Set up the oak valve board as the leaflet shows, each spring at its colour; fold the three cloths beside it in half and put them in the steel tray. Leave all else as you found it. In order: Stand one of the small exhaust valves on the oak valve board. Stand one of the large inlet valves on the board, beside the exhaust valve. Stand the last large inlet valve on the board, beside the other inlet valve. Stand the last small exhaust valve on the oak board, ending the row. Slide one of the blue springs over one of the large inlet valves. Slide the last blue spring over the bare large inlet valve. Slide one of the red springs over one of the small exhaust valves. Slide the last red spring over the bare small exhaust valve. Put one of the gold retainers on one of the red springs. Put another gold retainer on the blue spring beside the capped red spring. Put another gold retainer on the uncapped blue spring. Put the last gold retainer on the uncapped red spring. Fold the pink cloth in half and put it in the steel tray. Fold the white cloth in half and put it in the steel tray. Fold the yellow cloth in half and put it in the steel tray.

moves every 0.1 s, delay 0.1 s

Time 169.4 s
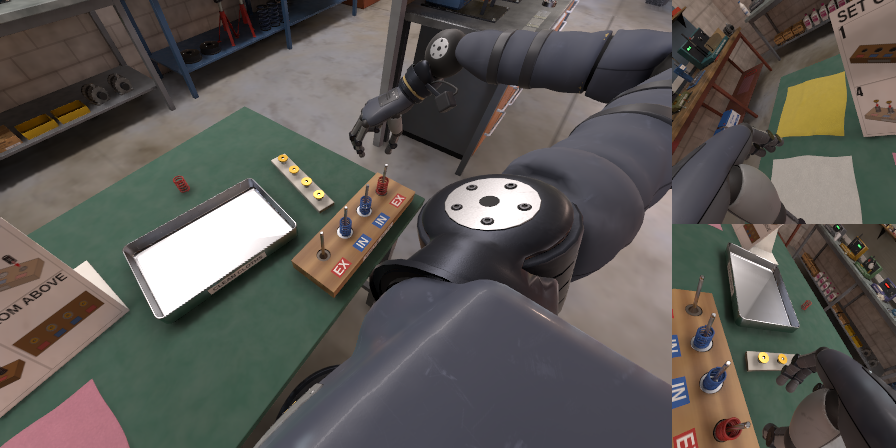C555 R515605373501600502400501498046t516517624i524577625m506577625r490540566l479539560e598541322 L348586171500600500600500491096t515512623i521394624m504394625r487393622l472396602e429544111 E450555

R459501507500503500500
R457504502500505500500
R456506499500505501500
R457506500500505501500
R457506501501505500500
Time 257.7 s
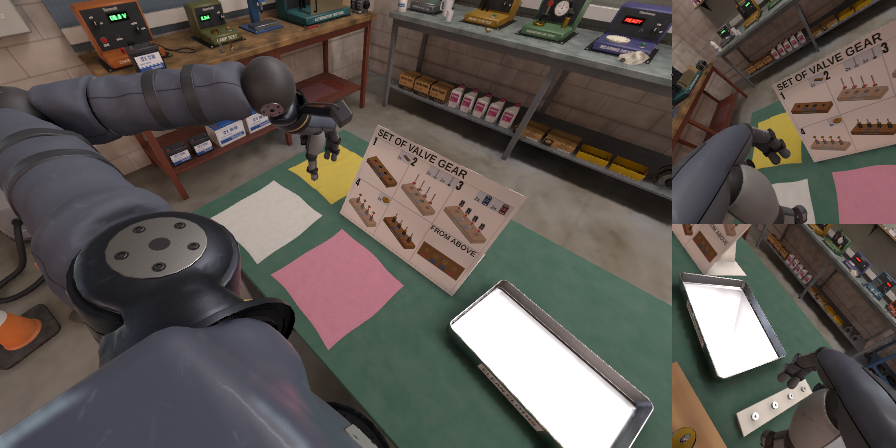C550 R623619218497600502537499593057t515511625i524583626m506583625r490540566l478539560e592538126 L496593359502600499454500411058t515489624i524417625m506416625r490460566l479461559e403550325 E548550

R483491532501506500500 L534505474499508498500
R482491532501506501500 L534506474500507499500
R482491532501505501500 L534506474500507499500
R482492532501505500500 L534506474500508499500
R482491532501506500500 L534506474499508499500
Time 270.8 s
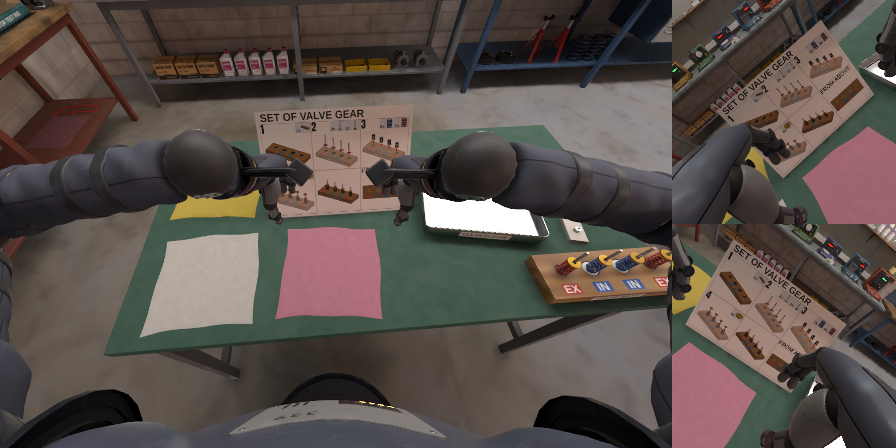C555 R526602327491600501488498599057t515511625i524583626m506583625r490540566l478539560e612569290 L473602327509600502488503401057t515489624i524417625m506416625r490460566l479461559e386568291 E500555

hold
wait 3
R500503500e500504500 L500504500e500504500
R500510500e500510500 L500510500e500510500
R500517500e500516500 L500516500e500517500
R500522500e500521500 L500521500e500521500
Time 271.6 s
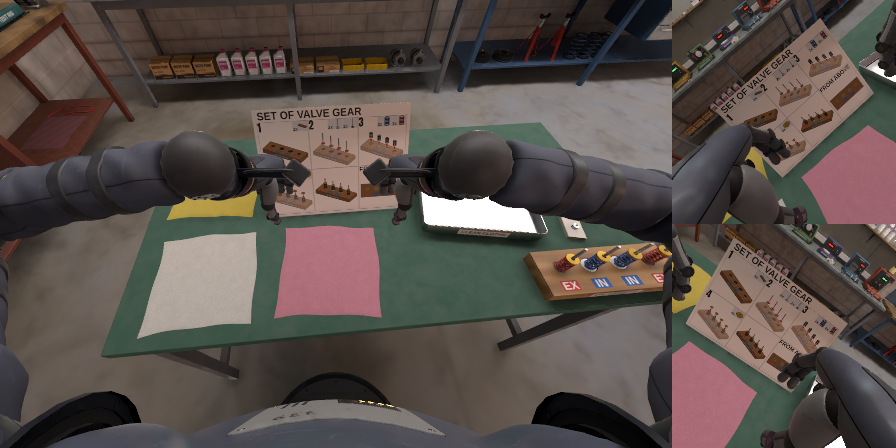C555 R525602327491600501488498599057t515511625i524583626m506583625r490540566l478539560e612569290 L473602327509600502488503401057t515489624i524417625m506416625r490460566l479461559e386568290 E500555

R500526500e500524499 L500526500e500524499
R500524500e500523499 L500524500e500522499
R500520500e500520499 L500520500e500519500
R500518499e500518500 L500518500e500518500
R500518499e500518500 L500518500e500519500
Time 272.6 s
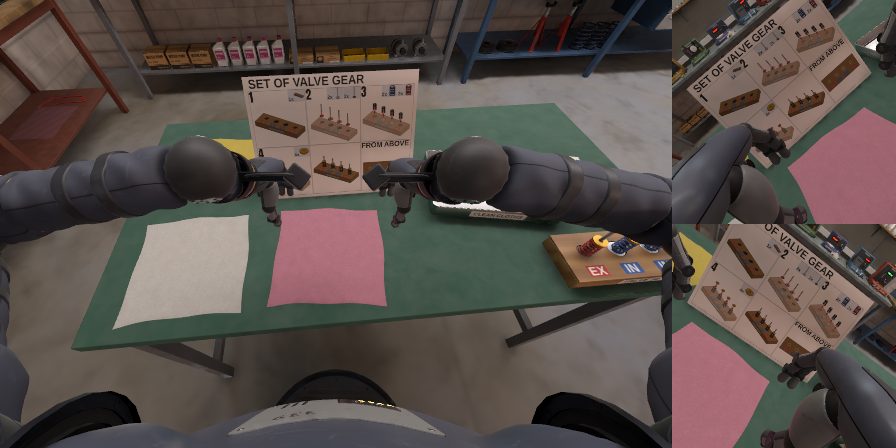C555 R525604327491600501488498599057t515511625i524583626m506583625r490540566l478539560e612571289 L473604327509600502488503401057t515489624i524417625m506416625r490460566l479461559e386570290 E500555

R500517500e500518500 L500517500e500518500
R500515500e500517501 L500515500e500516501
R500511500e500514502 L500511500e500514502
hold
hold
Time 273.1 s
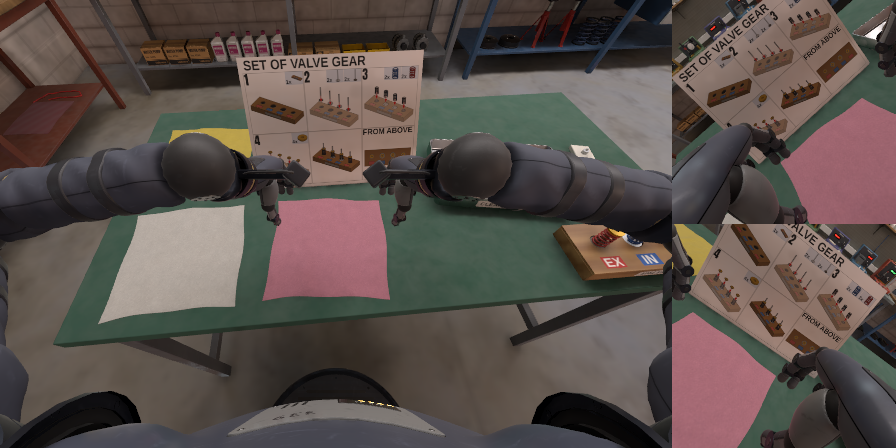C555 R526601327491600501488498599057t515511625i524583626m506583625r490540566l478539560e612568290 L473601327509600502488503401057t515489624i524417625m506416625r490460566l479461559e386567290 E500555

hold
R500501499
hold
R500502500 L500502500
R498505499 L500505499
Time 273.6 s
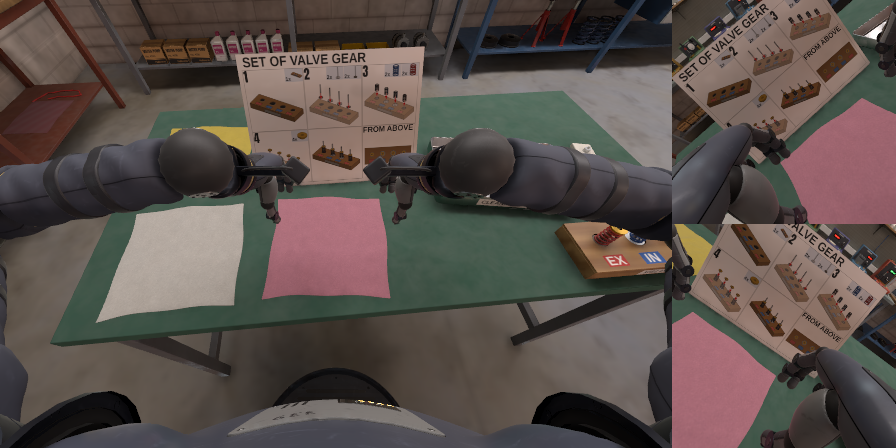C555 R525602327491600501488498599057t515511625i524583626m506583625r490540566l478539560e612568290 L473602327509600502488503401057t515489624i524417625m506416625r490460566l479461559e386568290 E500555

R497509499 L499510499
R495515499 L497515499
R494520499 L497519499
R493524499 L497523498
R492525499 L496525498
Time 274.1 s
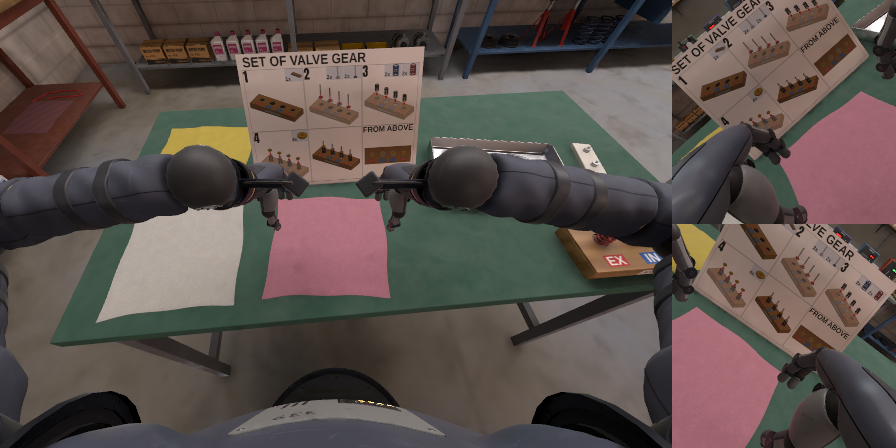C555 R523610327491600501488498599057t515511625i524583626m506583625r490540566l478539560e610574290 L472610327509600501488502401057t515489624i524417625m506416625r490460566l479461559e385572288 E500555

R492525498 L496526499
R493526498 L497526499
R495527499e497512497 L497526499
R496526499e497510497 L498526499
R498522500 L499523499
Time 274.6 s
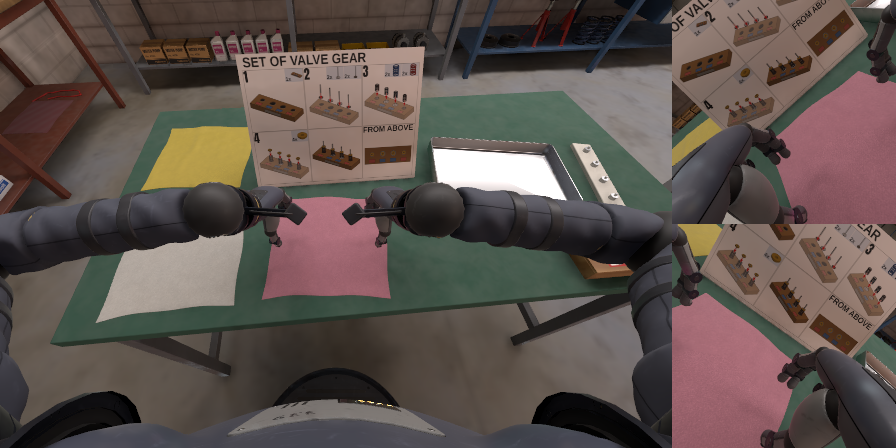C555 R520624326491600501488498599057t515511625i524583626m506583625r490540566l478539560e607581290 L470624326509600501488503401057t515489624i524417625m506416625r490460566l479461559e383579283 E500555

R500519500 L500519499
R500514500 L501514500
R500509500 L500509500
R500504500 L500504500
hold
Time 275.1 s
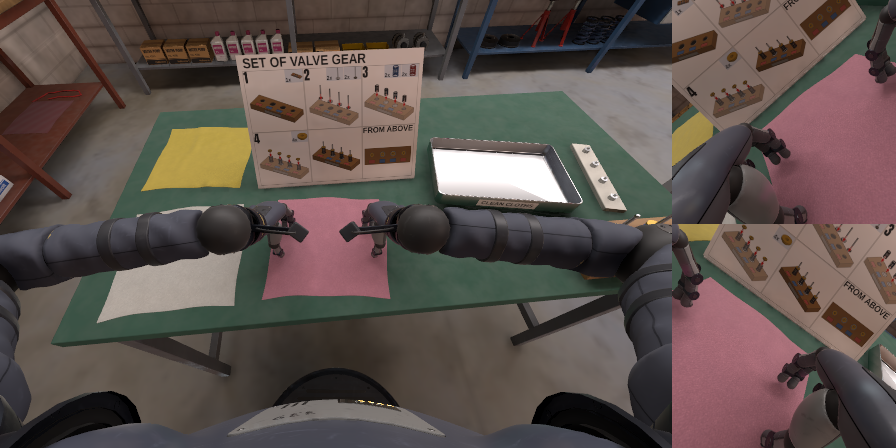C555 R519632326491600501488498599057t515511625i524583626m506583625r490540566l478539560e607585288 L470632326509600502488503401057t515489624i524417625m506416625r490460566l479461559e383582282 E500555

hold
hold
R500501499 L500501500
R500503499 L500502500
R500504500 L500503499
R500504500 L500504499
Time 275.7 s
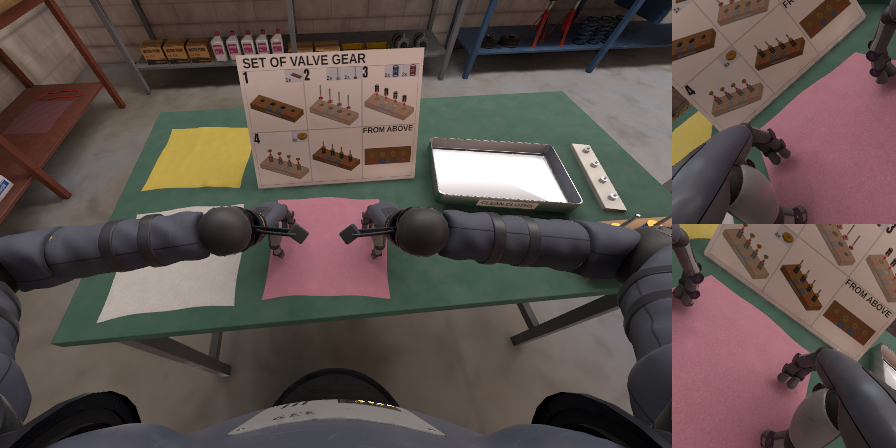C555 R519633326491600501488498599057t515511625i524583626m506583625r490540566l478539560e607585288 L470633326509600502488503401057t515489624i524417625m506416625r490460566l479461559e383582281 E500555

R499504500 L501504500
R499505500 L501503500
R500506500 L500503500
hold
R501505500 Lt501501500
R501504500t502500500
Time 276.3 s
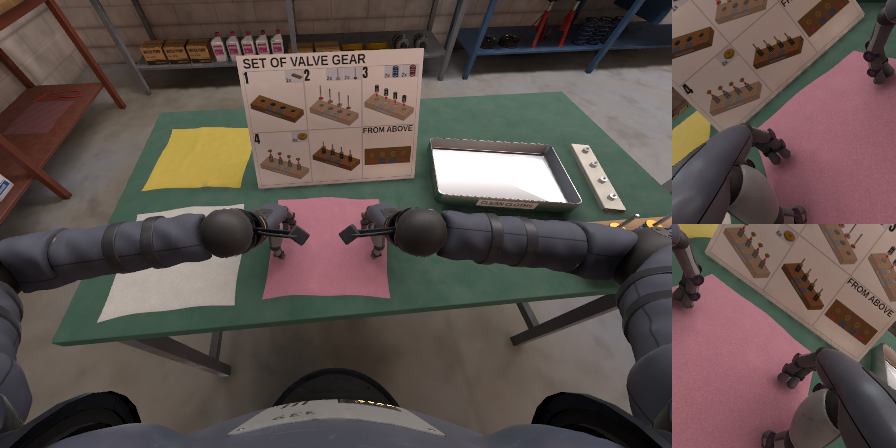C555 R519634326491600501488498599058t514510624i524583626m506583625r490540566l478539560e607586288 L470634326509600501488502401058t514490624i524417625m506416625r490460566l479461559e384583282 E500555

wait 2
R500503500
Lt502501501
Rt502500500
Rm500501500 L500503500
Rt502501501m500499500 Li500501500m500501500
Rt501505501i500496500m500495500 Lt501497500i500505500m500505500
R500504500t501505500
Ri500496500m500495500 Li500505500m501505500
Ri500495500m500495500 Lt501496500i500505500m501505500
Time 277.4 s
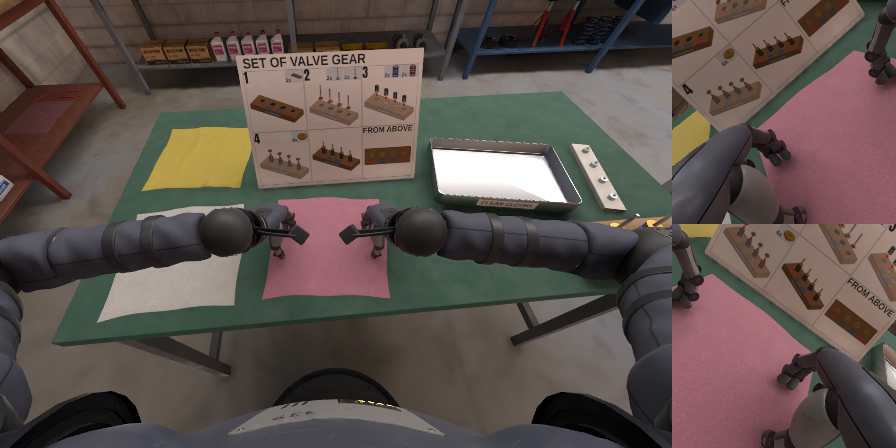C555 R519633326491600501488498599053t514512625i524580626m506579625r490540566l478539560e607586288 L470633326509600501488502401052t514489625i524421625m506421625r490460566l479461559e384583282 E500555

Rt501505500i500495500m500495500 L500503501t501496500i500505500m500505500
Ri500494500m500495500 Li500505500m500505500
Rt501501500i500494500m500494500 Lt501495500i500505500m500505500
Ri500494500m500494500 Li500505500m500505500
Ri500493500m500494500 Li500505500m500505500
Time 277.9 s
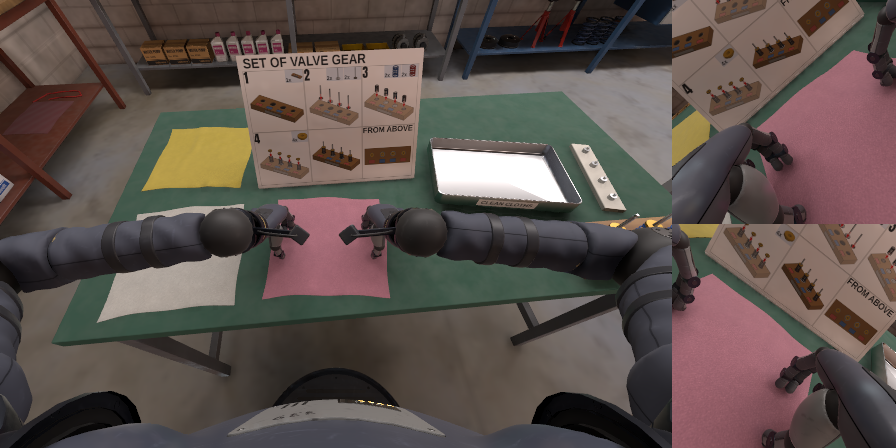C555 R519633326491600501488497599047t514511624i524572626m506575626r490540566l478539560e607586288 L470633326509600501488502401044t514488625i524429625m506428625r490460566l479461559e384583282 E500555

R500505500i500493499m500494499 Lt501494500i500505500m500505500
Ri500493499m500499499 Lt501493500i500505500m500505500
Ri500494499 Li500505500m500505500
Ri500496500 Lt501498500i500505500m500505500
Ri500497500 Li500505500m500506500
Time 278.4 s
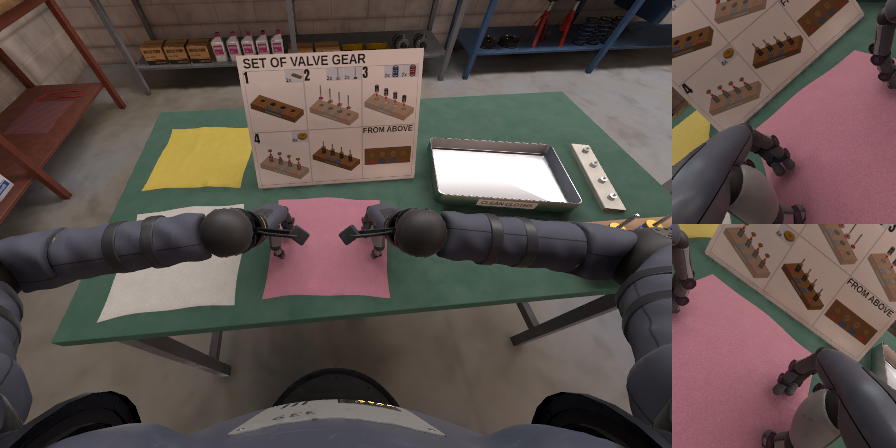C555 R519634326491600501488498599041t514511624i524561625m507573625r490540566l478539560e607586288 L470633326509600501488502401036t514487625i524437625m506436626r490460566l479461559e384583282 E500555

Ri500497500 Li500505500m500506500
Ri500496500 Li500505500m500506500
Ri500496500 Li500505500m500507499
Ri500496500 L500504500i500505500m500502499
Ri500496500 Li500506500
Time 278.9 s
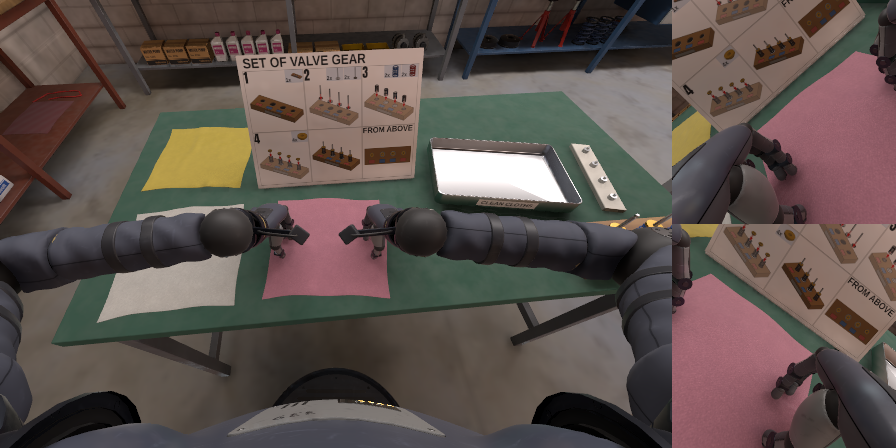C555 R519634326491600501488498599038t514511624i524556625m507573625r490540566l478539560e607586288 L470633326509600502488503401030t515488625i524444626m507442626r490460566l479461559e384583282 E500555

Ri500496500 L499504500i500506500
Ri500496500 Li500506499
Ri500496500 Lt501493500i499502499m500501500
Ri500495499 L500503501t502474495i497509496m499510496r500500498l500500499
Lt504458487i495515492m498518491r500500497l500500497
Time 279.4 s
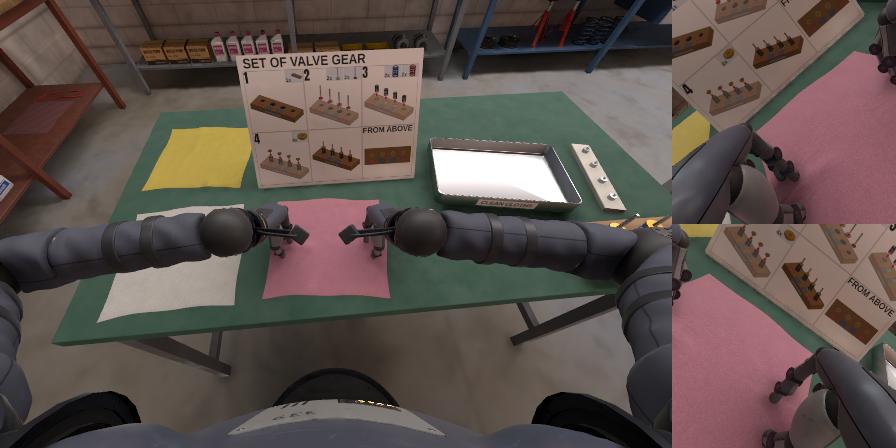C555 R519634326491600501488498599035t514511624i524551625m507573625r490540566l478539560e607586288 L470634326509600501488502401024t515486625i523452625m507442625r490460566l479461559e384583282 E500555

Rt502522497i498493497m499492498r500500499l501500499 Lt506450480i494520490m498521488r500500497
Rt504539491i495487494m499484495r500500497l501500497 Lt504468484i495516491m500515491r500500497l501500497
Rt506551483i494483491m499479492 L500501501i494517490m501512494r500500497l501499498
R501503502t505541483i494485492m500482493r500500497l501500497 L500502501t505471485m499513494r500500497l501499498
Rt505529486m500488496r500500497l501501497 L500503500t505470484m499514493r500500497l500500498
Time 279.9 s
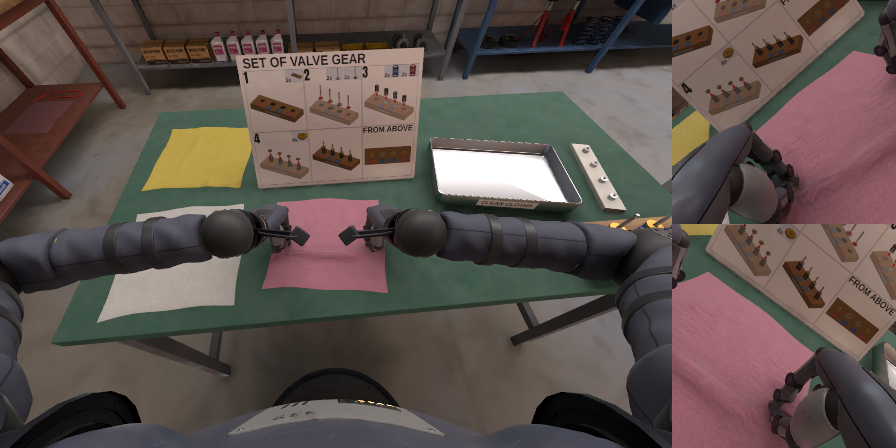C555 R519634326491600501488498599000t513543618i522542623m506554619r490540563l479539557e607586288 L470634326509600502488503401000t515461620i522456623m505456621r490460561l479460555e384583281 E500555

R500502501i494485491m500491498 Lt505469483m499515492l500500498
R500503500t507523488i494485491m499490497r500500497l500500498 Lt505468483m498516491r500499497l500500498
R501503500t507523487m499489495r500501497l500500498 Ll500499498
R501503500t508525487m498488495l500500498 Lm498516490
Rr500501498l500501498 Lt505469482r499499499l500499499
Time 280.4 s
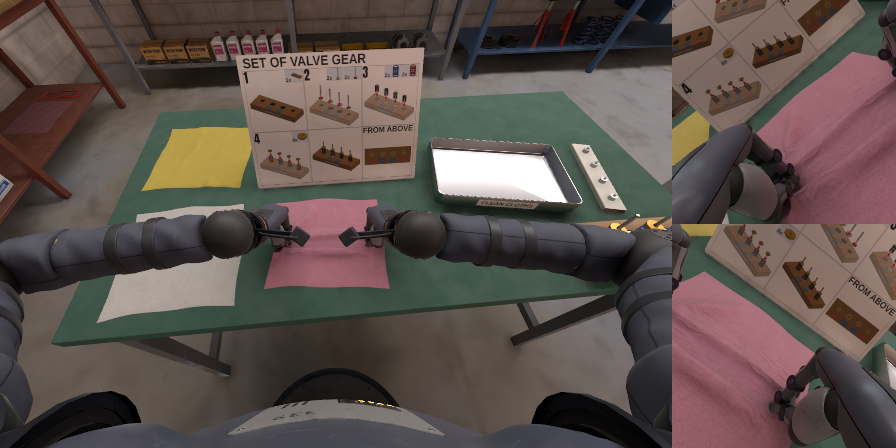C555 R519635326491600502488497599000t512546618i521540622m508552621r490540559l479540553e607586288 L470634326509600502488503401000t515458620i523455624m505460621r491459557l479460552e384583281 E500555

Rt507525486r500501498
R500504500t507526485m496486493l500501499 L500504499r499499499l500499499
R500500501500500500500t502493506i502506503m498501504r500499509l500499508 L500500501500500500500r500498499
Rt502494506m498500504
Rt502496505m499499503 L500501500
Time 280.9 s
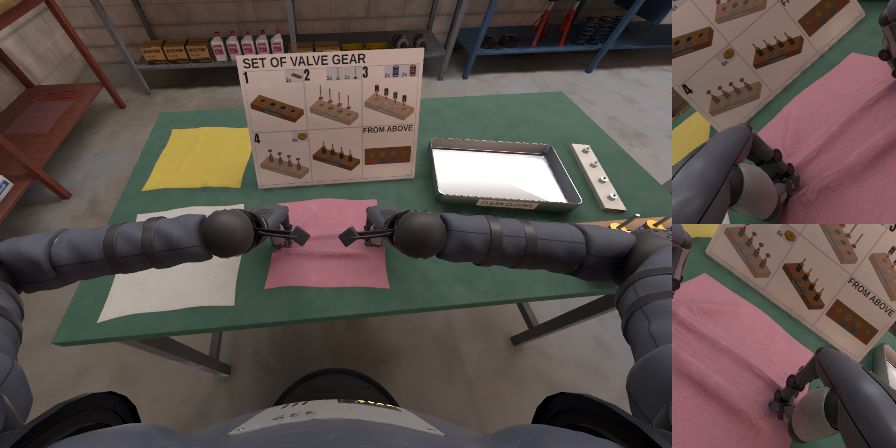C555 R519634326491600502488497599000t513543623i523546624m506552624r491540565l479539559e607586288 L471634327509600502488503401000t516459621i523455624m505460621r490457556l478458551e384583282 E500555

Rt502500502m500497501
Rt502503501m500496501
Rt502504501m500496501
Rt502505500m500496500
Rt502514494i498495498m499493496r500500499l500500499
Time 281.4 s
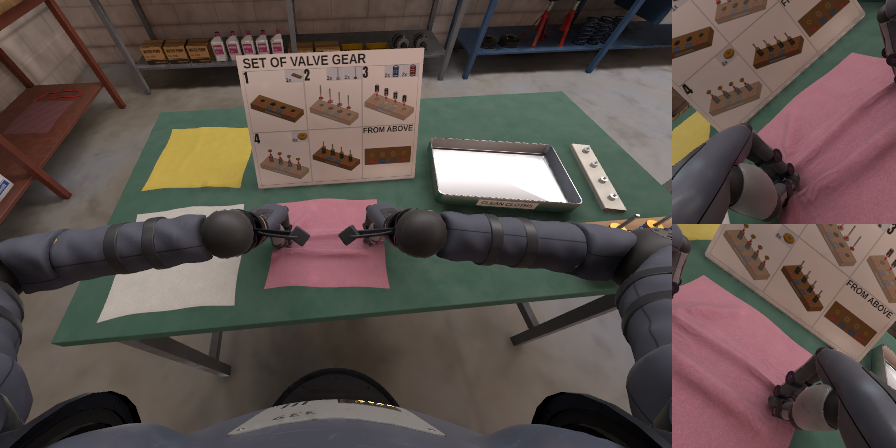C555 R519633327491600502488496599000t514542626i524548625m507549626r490540566l478539560e607586288 L470634327509600502488503401000t516459621i523455624m505460621r490457556l478458551e384583282 E500555

Rt504530487i495487494m498485492r500500497l500500498
Rt503521491i498494497m499493495r500500498 Lt504477488i496511494m499505496r500500501l500500501
Rt501492501i501515503m501515501l501500500 L500500500t501502500i501489502m501480504r500503503
R502505499t501471502i500536503m501532502r500500502 Lt499530504i502464503m503457505r500503506l501502505
Rt500463501i501535501m500534501l500500501 Lt499539504i502463502m503457505r500501506l501503507
